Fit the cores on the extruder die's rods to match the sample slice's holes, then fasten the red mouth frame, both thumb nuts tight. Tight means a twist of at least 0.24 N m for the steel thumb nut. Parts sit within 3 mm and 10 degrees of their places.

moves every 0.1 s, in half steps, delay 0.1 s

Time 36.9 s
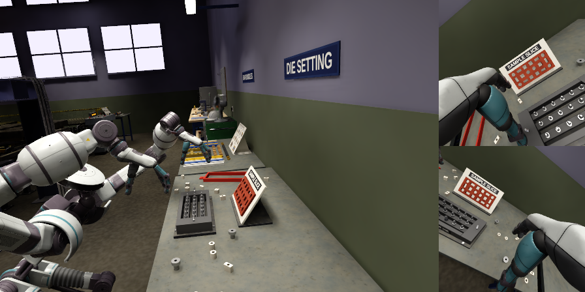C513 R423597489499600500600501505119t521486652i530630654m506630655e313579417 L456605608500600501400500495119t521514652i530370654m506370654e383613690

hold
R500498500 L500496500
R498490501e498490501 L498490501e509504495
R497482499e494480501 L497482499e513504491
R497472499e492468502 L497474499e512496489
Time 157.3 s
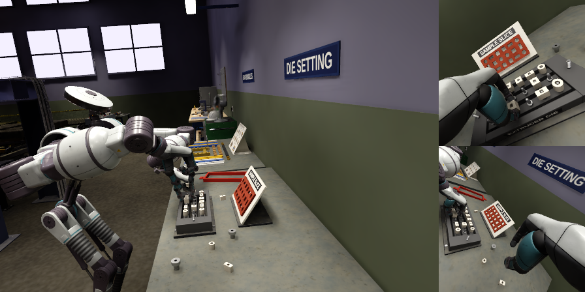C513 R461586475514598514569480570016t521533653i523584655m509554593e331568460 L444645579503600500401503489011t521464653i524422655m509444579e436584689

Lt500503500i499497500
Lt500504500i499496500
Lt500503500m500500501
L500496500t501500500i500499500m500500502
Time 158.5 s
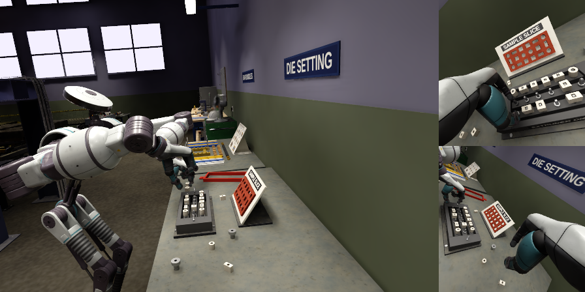C513 R461586475514598514569480570016t521533653i523584655m509554593e331568460 L440633599504600500406504467022t521472653i522412655m509446590e434558700

Re500498500 L480502611503462501500e473434555
L478504612503462501500e471444556
L479506613502462504500e470464559
L479508613502462504500e472490570
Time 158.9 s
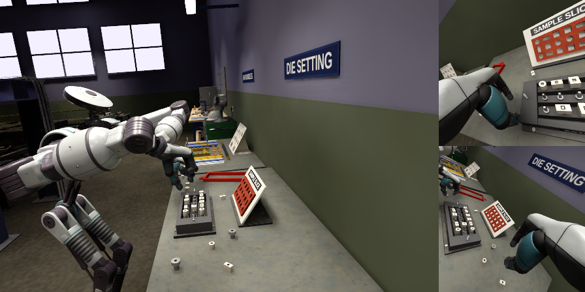C513 R461586475514598514569480570016t521533653i523584655m509554593e331568460 L436633622504600501418504443022t521472653i522412655m509446593e428542712

L478512612504462503500e474508578
L478512612503462501500e469512578
L478512612503464501500e464516581
L478512612503464501500e460522585
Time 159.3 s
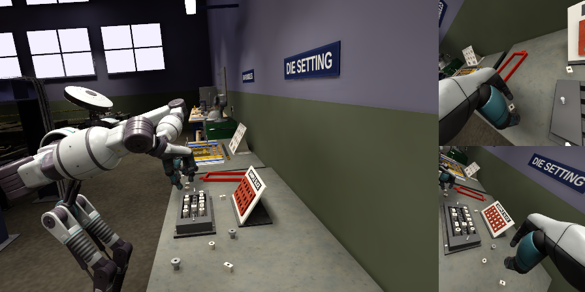C513 R461587475514598514569480570016t521533653i523584655m509554593e331568460 L432635646503600502437503423022t521472653i522412655m509446593e422542729

L478516612503462501500e456524583
L478518612503462501500e450522584
L478518612501462502500e440526591
L478518612501462502500e433528591
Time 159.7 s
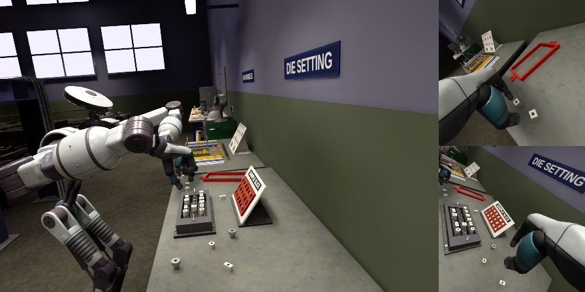C513 R461586475514598514569480570016t521533653i523584655m509554593e331568460 L428638669502600503459503409022t521472653i522412655m509446593e412546748

L478520612503462501500e430528585
L478524612503464501500e425536581
L480522611503464501500e418534580
L479526609503462501500e417544574
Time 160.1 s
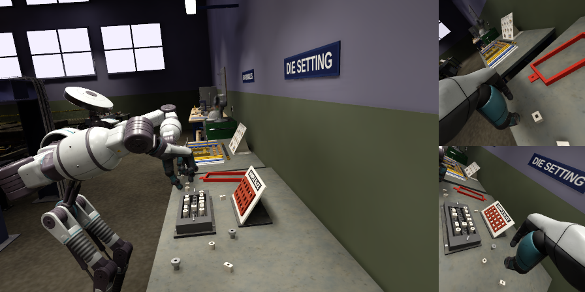C513 R461586475514598514569480570016t521533653i523584655m509554593e331568460 L423641693501600503485503401022t521472653i522412655m509446593e397553767

L478532607503462501500e414554572
L481534603503464501500
L482540589503470501500
L487542568502478499500
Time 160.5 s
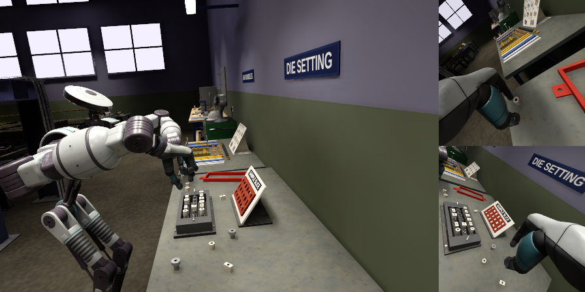C513 R461586475514598514569480570016t521533653i523584655m509554593e331568460 L419648715499600503512503401022t521472653i522412655m509446593e378563783

L492530536502488499500
L498514513
L500504500
hold
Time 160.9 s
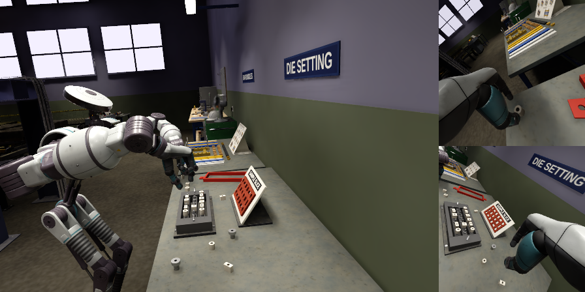C513 R461586475514598514569480570016t521533653i523584655m509554593e331568460 L417654725499600504523504403022t521472653i522412655m509446593e371567787

hold
hold
L504516498t500496500i500504500
L507530496t500495500i500506500
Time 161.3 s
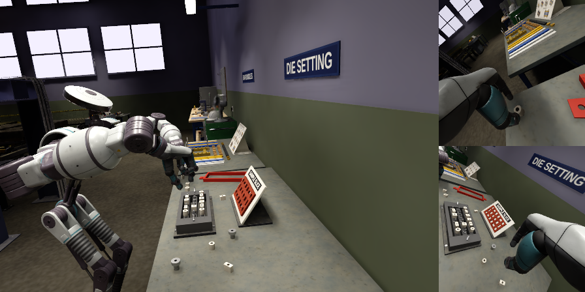C513 R461586475514598514569480570016t521533653i523584655m509554593e331568460 L417654725499600504523504403022t521472653i522412655m509446593e371567787

L505536497t500495500i500506500
L502530499t500495500i501506500e514500492
L500518500t500496500i501506500
Lt500496500i501506500
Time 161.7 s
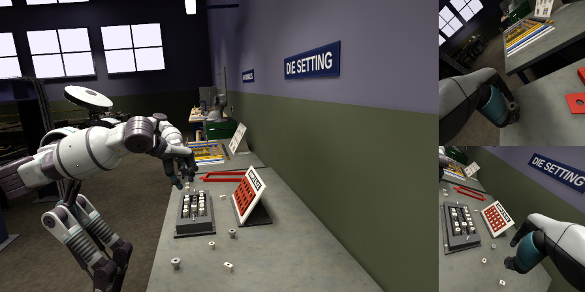C513 R461587475514598514569480570016t521533653i523584655m509554593e331568460 L418661724499600504523504403013t521466653i523419655m509446593e374568785

Lt500496500i501506500
Lt500500499i500502500
Lt500495498i500506498m500500499
Lt501489497i502511496m500500496
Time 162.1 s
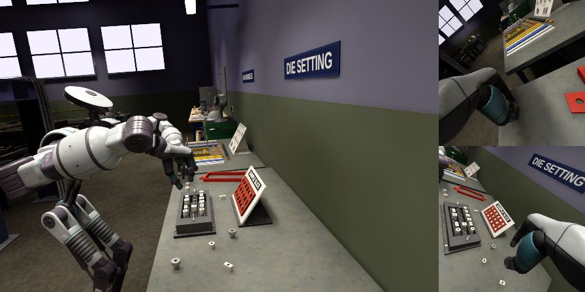C513 R461586475514598514569480570016t521533653i523584655m509554593e331568460 L418661724499600504523504403008t521464653i524424656m509446593e375568785

Lt501485496i502513495
Li502512496m500500496
L499496498m500500496
L501474493500502500500m500500496
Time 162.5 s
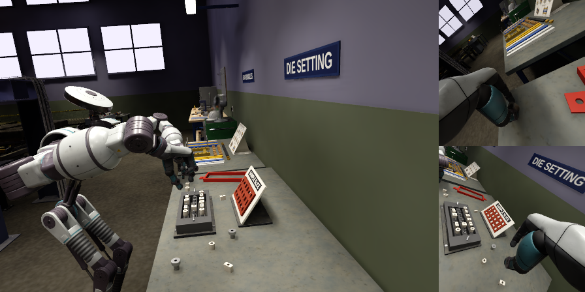C513 R461586475514598514569480570016t521533653i523584655m509554593e331568460 L418661724499600504523504403007t521463653i524426654m509446589e375568785

L505452479500506500500m500500496
L511444449500514500500
L517448418500522500500m500500496e568464457
L523456399500528500500e588456436
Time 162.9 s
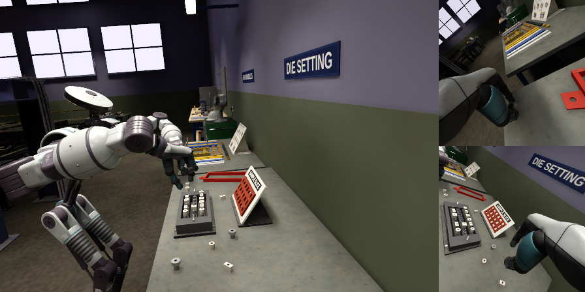C513 R461586475514598514569480570016t521533653i523584655m509554593e331568460 L419653719500600504518504402007t521462653i524425654m509446584e377565784

L525464394501528502500t502487497m500500497e594458429
L522470393499528503500m500499498e590466422
L520472394498528501500e583468421
L521476396498528501500e578470417
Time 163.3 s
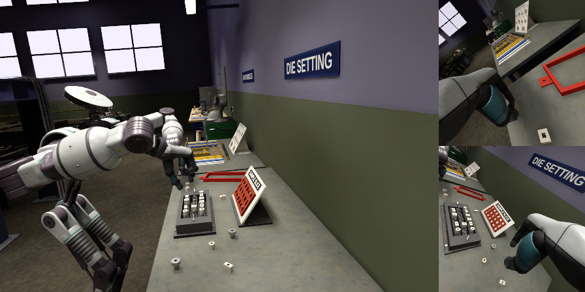C513 R461586475514598514569480570016t521533653i523584655m509554593e331568460 L424645697500600505497505400007t521462653i524425654m509445580e396557769

L522478393498528501500e573472415
L524478392497528499500e566454403
L522482393498528501500e559442398
L525476391497528499500e551446396
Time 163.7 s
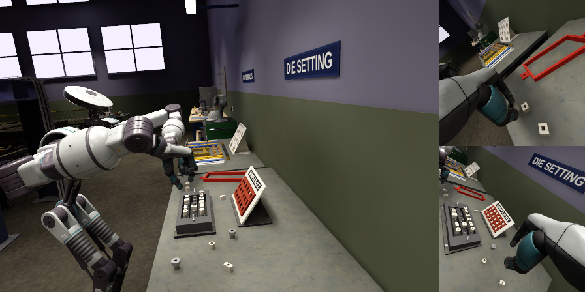C513 R461587475514598514569481570016t521533653i523584655m509554593e331568460 L428641675501600505477505403007t521462653i524425654m509445579e412550749

L521482391498528501500e547470402
L522486393498528501500e542482409
L522488393497528499500e533464401
L524488392497528499500e525454394
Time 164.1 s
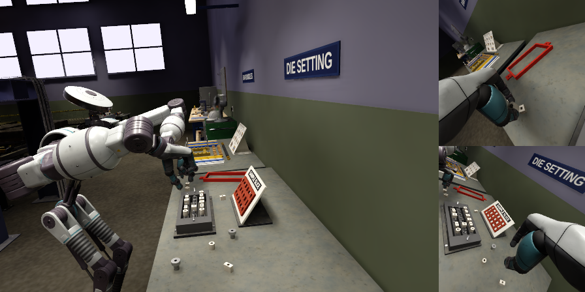C513 R461586475514598514569480570016t521533653i523584655m509554593e331568460 L432636651501600504457505410007t521462653i524425654m509445579e422541727

L523488390497528499500e520464403
L521492391497528499500e520486410
L522496393497528499500e518496415
L524500392497528499500e516502416
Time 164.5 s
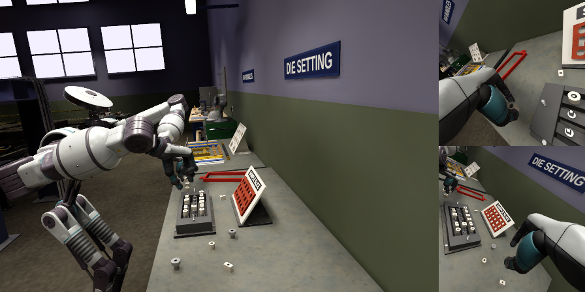C513 R461586475514598514569480570016t521533653i523584655m509554593e331568460 L437634628502600504440504420007t521462653i524425654m509445579e427534705

L524506396499528498500e516508423
L520516410499524498500e513514432
L515526431497516499500e511520444
L510524463497508499500
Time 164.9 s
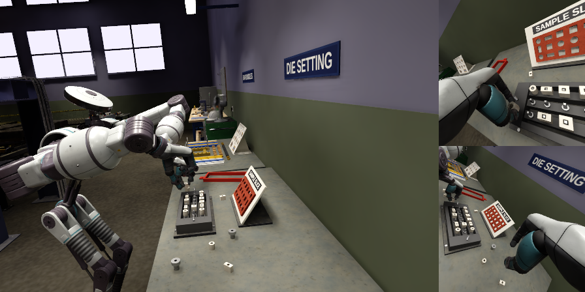C513 R461586475514598514569480570016t521533653i523584655m509554593e331568460 L441636606503600504425505434007t521462653i524425654m509445579e430535688

L506512490497504499500
L502504504
hold
hold
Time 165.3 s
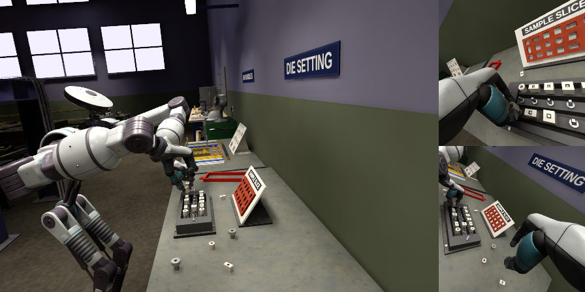C513 R461586475514598514569480570016t521533653i523584655m509554593e331568460 L443639601503600503423504437007t521462653i524425654m509445579e431537684

hold
L499506503
L498510505
L500516504
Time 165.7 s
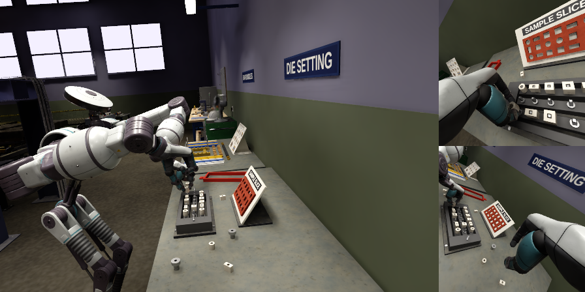C513 R461586475514598514569480570016t521533653i523584655m509554593e331568460 L442639601503600503423504437007t521462653i524425654m509445579e431538684

L501518502
L500520500
L500518500
L500520500
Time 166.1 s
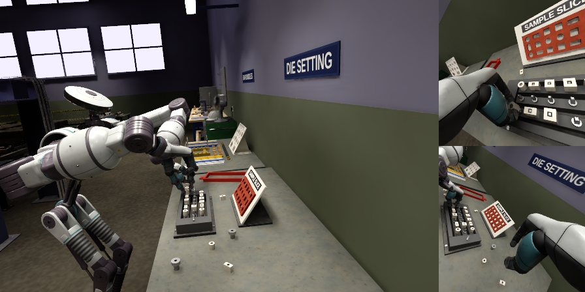C513 R461586475514598514569480570016t521533653i523584655m509554593e331568460 L442643602503600503423504437007t522462653i524425654m509445579e432540684

L500518500
L498512501
hold
hold
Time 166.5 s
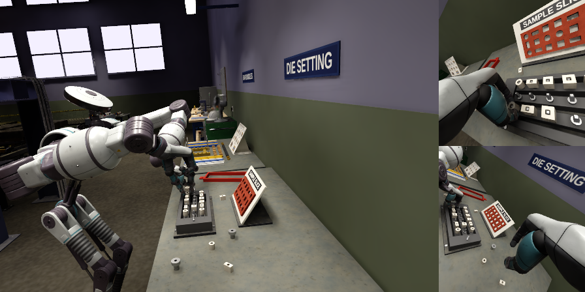C513 R461586475514598514569480570016t521533653i523584655m509554593e331568460 L442646602503600503423504437007t522462653i524425654m509445579e433542683

L501502502t501490497i501509497m500500499
Lt500497499i500503499m500500499
L498502501t500501500i500499500m500500501
L498502501m500500501
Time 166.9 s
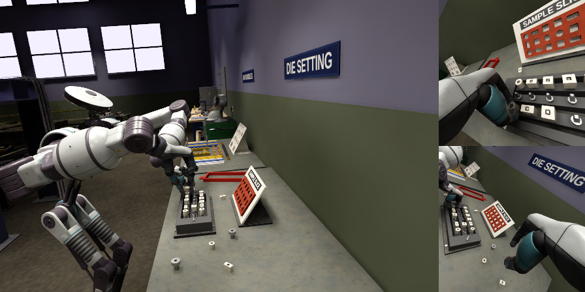C513 R461586475514598514569480570016t521533653i523584655m509554593e331568460 L442647602503600502423504437008t522463653i524425654m509445579e433543683

Lt500501500i500499500
hold
Lt500503500i500497500
Lt500504500i500496500
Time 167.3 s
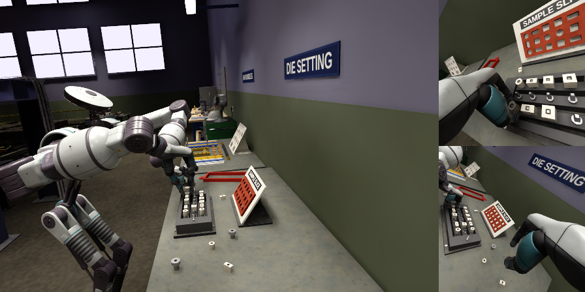C513 R461586475514598514569480570016t521533653i523584655m509554593e331568460 L442647602503600503423504437011t522465653i524423655m509445580e433543683

Lm500500501
L500496500t499500500i499497500m500501506e497490495
L500472500t500503500i499494500m500502509
L500446504t500504500i499493500m500501509
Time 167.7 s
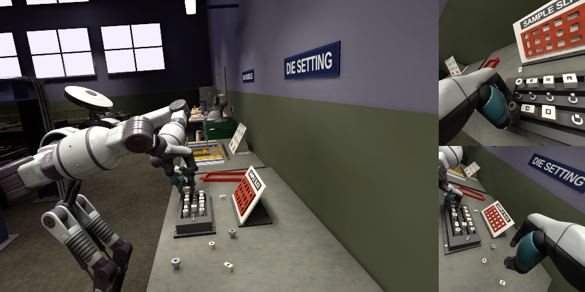C513 R461586475514598514569480570016t521533653i523584655m509554593e331568460 L442646602503600503423504437016t522468653i523419655m509446584e433542683

L493440538500494500500i499495500m500501504
L488450575500486500500m500500503e482464571
L486474601500484500500m500499503e480476586
L485496611500484500500e481494592
